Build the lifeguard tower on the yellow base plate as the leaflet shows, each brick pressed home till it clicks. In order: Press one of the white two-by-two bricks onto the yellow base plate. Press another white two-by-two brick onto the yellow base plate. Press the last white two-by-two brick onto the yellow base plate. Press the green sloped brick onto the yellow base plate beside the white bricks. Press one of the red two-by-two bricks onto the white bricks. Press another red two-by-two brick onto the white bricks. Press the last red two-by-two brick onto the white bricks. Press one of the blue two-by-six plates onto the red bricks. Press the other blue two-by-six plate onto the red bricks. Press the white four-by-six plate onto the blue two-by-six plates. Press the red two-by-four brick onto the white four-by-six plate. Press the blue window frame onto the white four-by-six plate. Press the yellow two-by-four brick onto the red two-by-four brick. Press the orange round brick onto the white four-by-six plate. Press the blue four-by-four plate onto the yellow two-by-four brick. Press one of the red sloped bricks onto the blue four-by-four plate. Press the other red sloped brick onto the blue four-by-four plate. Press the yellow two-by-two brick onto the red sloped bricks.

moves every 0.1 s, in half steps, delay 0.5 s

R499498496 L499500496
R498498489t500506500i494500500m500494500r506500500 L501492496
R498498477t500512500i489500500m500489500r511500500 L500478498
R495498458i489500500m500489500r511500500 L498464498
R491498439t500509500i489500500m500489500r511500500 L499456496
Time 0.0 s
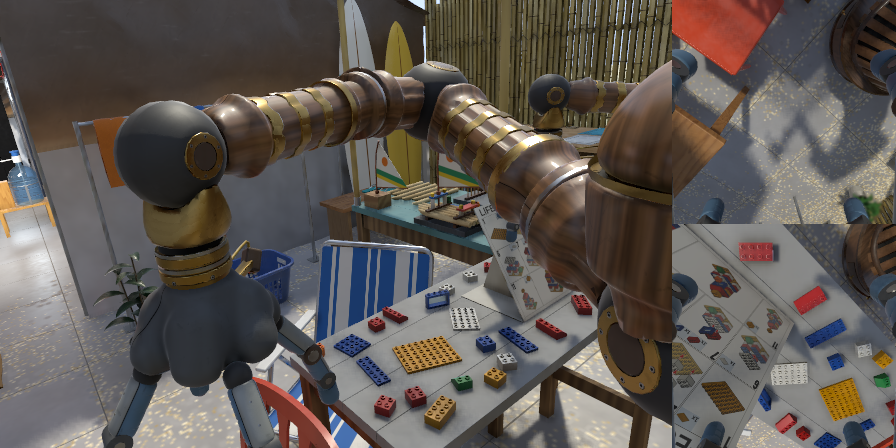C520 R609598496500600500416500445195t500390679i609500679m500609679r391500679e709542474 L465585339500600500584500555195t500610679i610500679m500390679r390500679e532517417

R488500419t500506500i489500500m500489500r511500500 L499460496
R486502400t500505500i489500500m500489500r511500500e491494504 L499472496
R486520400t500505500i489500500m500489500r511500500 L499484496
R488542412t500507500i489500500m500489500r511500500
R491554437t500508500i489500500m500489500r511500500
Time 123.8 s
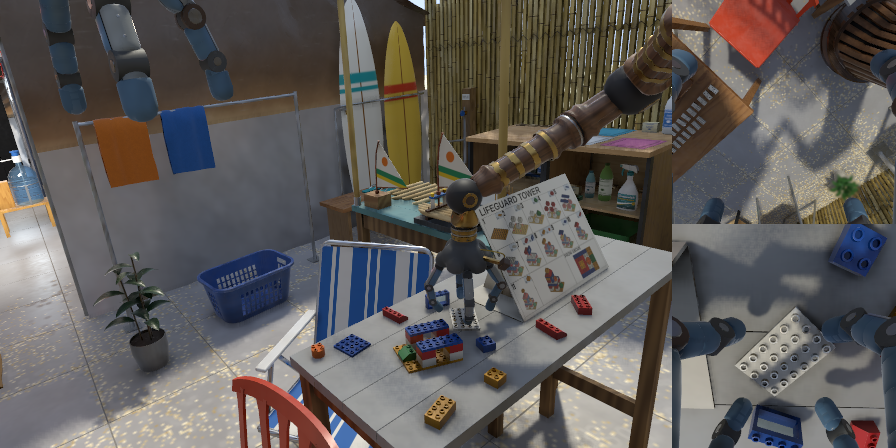C520 R565651502500600500401500513101t500440679i560500679m500560679r439500679e657529502 L448503350500600500578500562195t500610679i610500679m500390679r390500679e509441432

R500510498
R500506498
hold
hold
Rt500503500i497500500m500497500r503500500
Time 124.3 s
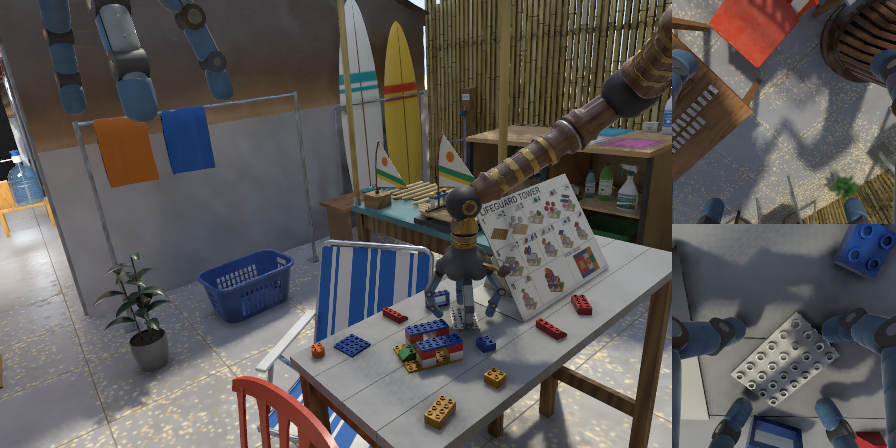C520 R565656502500600500401500513101t500440679i560500679m500560679r439500679e655531501 L448503350500600500578500562195t500610679i610500679m500390679r390500679e509441432

Rt500506500i495500500m500495500r505500500
Ri495500500
Rt500506500i495500500m500495500r505500500
Rt500506500i495500500m500495500r505500500
Rt500506500i495500500m500495500r505500500
Rt500506500i499500500m500495500r500501500
Rt500506500m500495500r499500500
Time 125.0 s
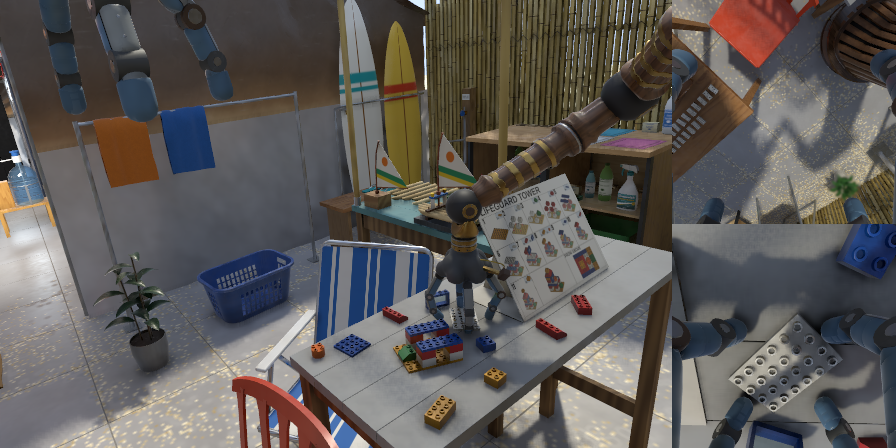C520 R565657502500600500401500513094t500444679i557500679m500557679r442500679e655532500 L448503349500600500578500562195t500610679i610500679m500390679r390500679e509441432

Rt500506500m500495500
Rt500506500m500495500
Rt500506500m500495500
Rt500506500m500495500
Rt500506500m500495500
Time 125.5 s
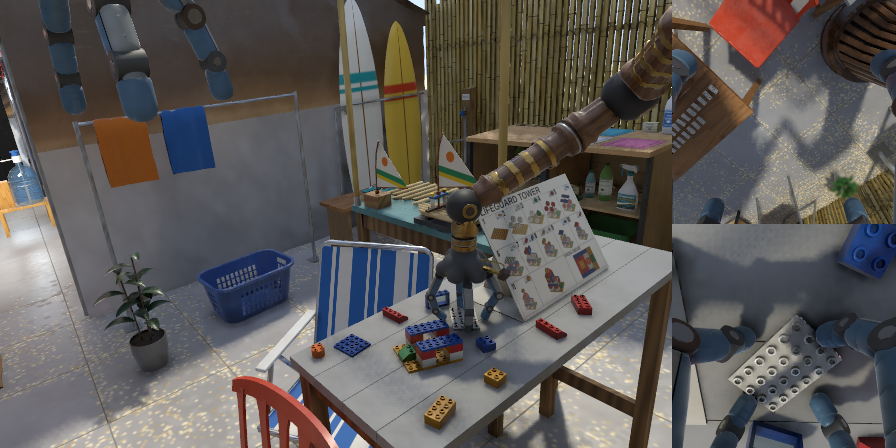C520 R565657502500600500401500513078t500452679i554500679m500550679r445500679e655532500 L448503349500600500578500562195t500610679i610500679m500390679r390500679e509441432

Rt500506500m500495500
Rt500500499m500495500
Rm500495500
Rt500503499i496500499m500497499r503500499
Rt500508498i491500498m500494497r508500498
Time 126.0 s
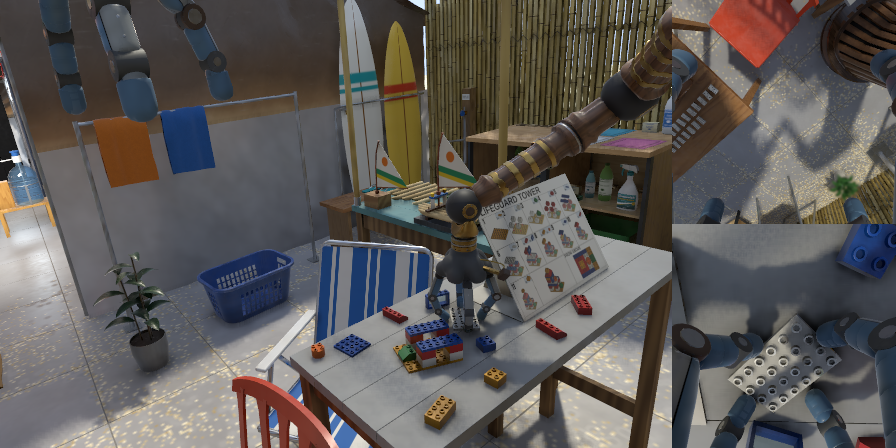C520 R565657502500600500401500513062t500462679i554500679m500543679r445500679e655532500 L448503349500600500578500562195t500610679i610500679m500390679r390500679e509441432

Rm500494497r509500498
Rm500494497
Rt500504499m500496499
Rt500503499i495500499m500496499r505500499
Rt500504499i493500498m500494498r506500499
R500500498t500505498i492500498m500493497r507500498
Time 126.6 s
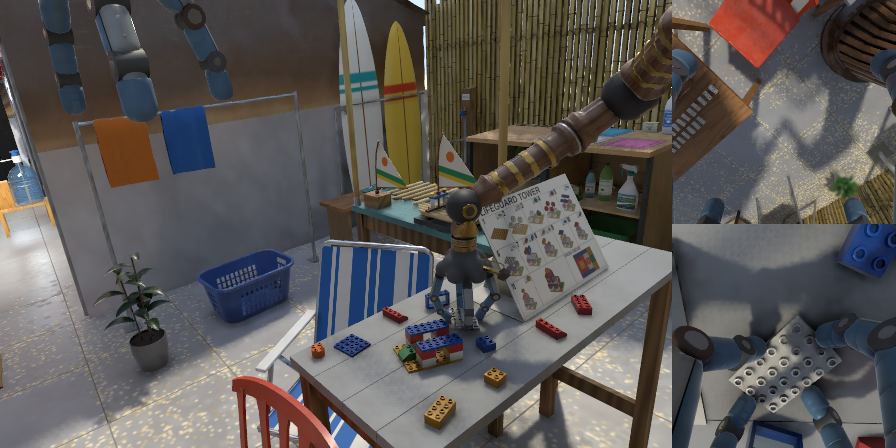C520 R565657502500600500401500513052t500466678i551500679m500537678r447500678e655532500 L448503349500600500578500562195t500610679i610500679m500390679r390500679e509441432

R501488496500502500500i491500498m500492497r508500498
R499470496500506500500
R494446491500520500500
R489430482500538498500
R476434467500552498500e501506496
R462446452500560500500e486524489
